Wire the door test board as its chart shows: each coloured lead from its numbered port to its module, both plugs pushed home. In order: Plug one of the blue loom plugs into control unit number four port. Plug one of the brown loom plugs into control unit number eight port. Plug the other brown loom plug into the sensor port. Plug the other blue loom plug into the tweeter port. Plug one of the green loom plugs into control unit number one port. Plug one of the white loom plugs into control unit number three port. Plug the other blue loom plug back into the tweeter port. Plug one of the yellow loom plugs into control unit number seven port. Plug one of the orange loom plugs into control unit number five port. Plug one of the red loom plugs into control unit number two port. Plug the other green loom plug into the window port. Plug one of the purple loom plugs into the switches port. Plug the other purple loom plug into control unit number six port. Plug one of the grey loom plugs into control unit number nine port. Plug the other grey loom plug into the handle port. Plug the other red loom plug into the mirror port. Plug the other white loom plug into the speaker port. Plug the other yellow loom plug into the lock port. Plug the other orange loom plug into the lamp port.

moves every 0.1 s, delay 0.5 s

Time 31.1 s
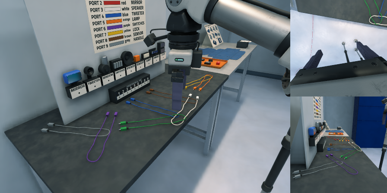C528 R521554351500600500528500596110e584528294

hold
R500501501500500501500
R498504507501501503500e501499500
R496509517502503507500e502498500
R494515529503506512500e504497499
R495519539504509515500e505495499
R498521547506511517500e506494499
R503521552508513518500e507495498
R510521554509515517500e507496498
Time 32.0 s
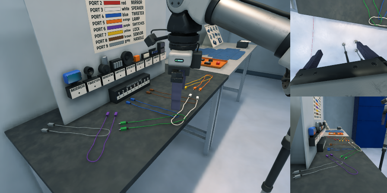C528 R520555353497600501529500596110e584528294

R516519551510515514500e507497498
R519516545510514511500e507498498
R518511535508512508500e506498497
R514506522505508504500e503499498
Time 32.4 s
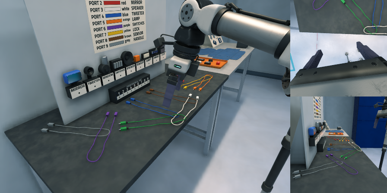C528 R518563370476597508541502591110e586526294

R507503509503504502500e502501499
R502501502
hold
hold
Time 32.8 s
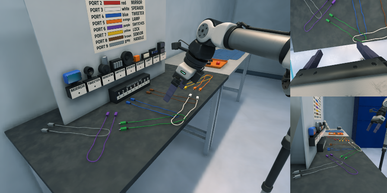C528 R524570390462589526559501581110e588524294

R493504511500499499460
R486509523500499499460
R479513536500499500460e453506526
R476516543500498500500e446510535
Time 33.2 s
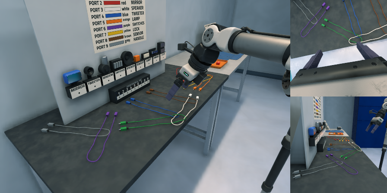C528 R527571394461586531563500578110e589524293

R474517547500498500500e448504541
R473517547499498500460e454498545
R472516547500498500460e459500546
R472517547500497500460
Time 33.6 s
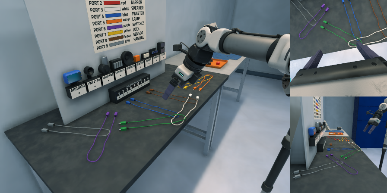C528 R524573398461587531562500578110e583523296

R472517547500498500473
R473517547500498500500
R473517547500498500500e473510549
R473517547500498500500e477510550
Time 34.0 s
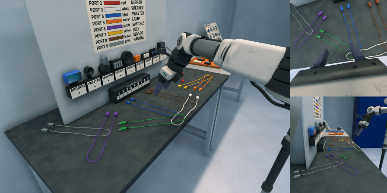C528 R512581418461587529560500580061e562525312

R472517548500498500500e480513551
R473517547500498500500e483516551
R473516546500498500500e487516550
R474516544500498500500e491516548
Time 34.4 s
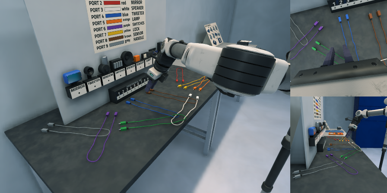C528 R500588438461588528558500582027e547528331

R477515539500498500500e494516545
R481515533e497515537
R486515523501499500500e498513527
R491515514
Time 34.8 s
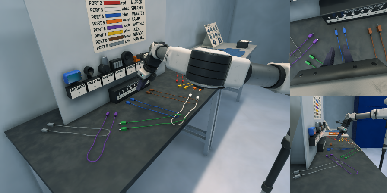C528 R489595457461588526555500583027e537533352

R495512506
R499508502
R499504500
hold
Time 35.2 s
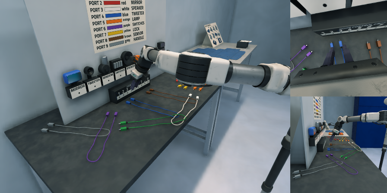C528 R480601471461589525554500584027e534540371

R500501500
hold
hold
hold
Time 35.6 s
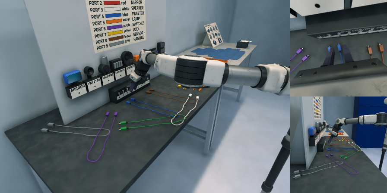C528 R478606474461589525553499585027e533544375

R501513497
R503525495
R503529496
R501522498e499507501
R501516499
R501511500
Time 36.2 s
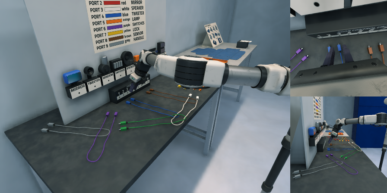C528 R478607474461588525553499585027e533544375

R501508500
R500505500
hold
hold
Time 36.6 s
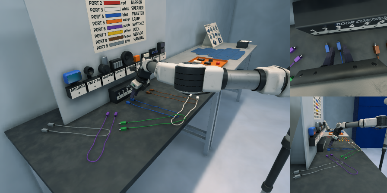C528 R479617473461589525553499585027e533549374

hold
R500500500499500500473
hold
hold
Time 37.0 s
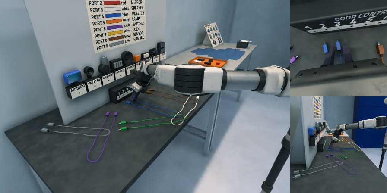C528 R479620473461588525553499585027e533550374

hold
hold
hold
hold
hold
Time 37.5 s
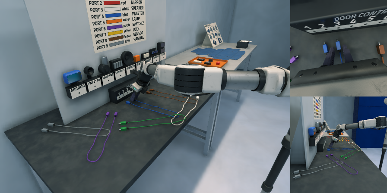C528 R479620473461589525553500585027e533550375

R500495500
R500486500
R500476500
R500469500
R500474500e502485497
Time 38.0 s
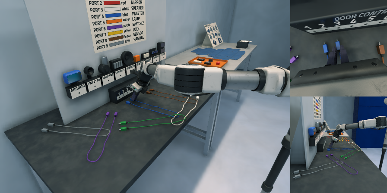C528 R479620473461589525553500585012e533550375

R501487501
R500497501
hold
hold
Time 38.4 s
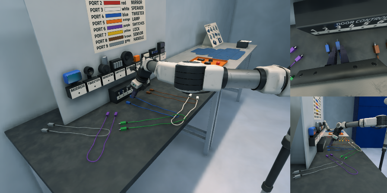C528 R479614473461589525553500585012e533548374

R505491502500502500500
R510483506500504500500
R518484513500506500500
R521493518500508500500
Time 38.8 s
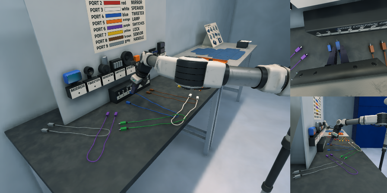C528 R479608473461589525553500585012e533544374

R513508516500507500500e500502510
R499518511
R493520507
R495517505
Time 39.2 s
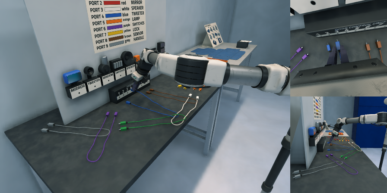C528 R482604475462589526556500583012e534543374

R497511502
R498507501
hold
R500502500
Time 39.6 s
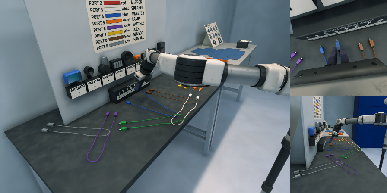C528 R485608481464589529562500578012e534543377

hold
hold
hold
R502495499
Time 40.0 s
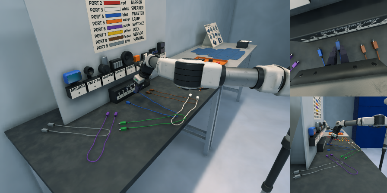C528 R484612482464589529562500578012e533547379

R504491499
R500492503
R494497507
R491500508
R493501506
R496505503
